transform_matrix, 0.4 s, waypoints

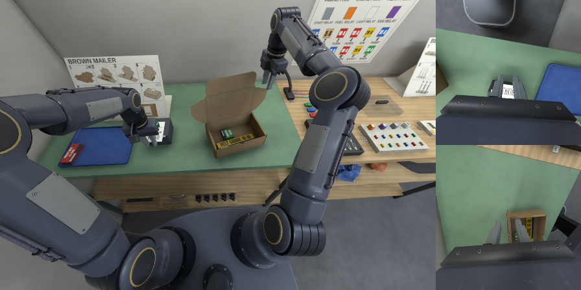R 602 -313 226, -1 0 -100, -99 -17 1, 31. L 452 198 112, 0 0 -100, 2 100 0, 20. Base. Head -9 56. Camera 44 -11 651, 55 -9 -83, -16 -99 0
right matrix: 0.171 -0.985 -0.006 0.602 -0.985 -0.171 -0.002 -0.313 0.001 0.006 -1.000 0.226; gripper: 0.031
left matrix: -1.000 0.025 0.002 0.452 0.025 1.000 -0.002 0.198 -0.002 -0.002 -1.000 0.112; gripper: 0.020
base: 0.000 0.000 0.000
head: -0.158 0.979

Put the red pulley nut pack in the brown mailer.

right matrix: 0.171 -0.985 -0.006 0.601 -0.985 -0.171 -0.003 -0.313 0.002 0.006 -1.000 0.226
left matrix: -0.992 0.127 -0.003 0.480 0.127 0.992 -0.001 0.344 0.003 -0.001 -1.000 0.108
head: -0.160 0.978
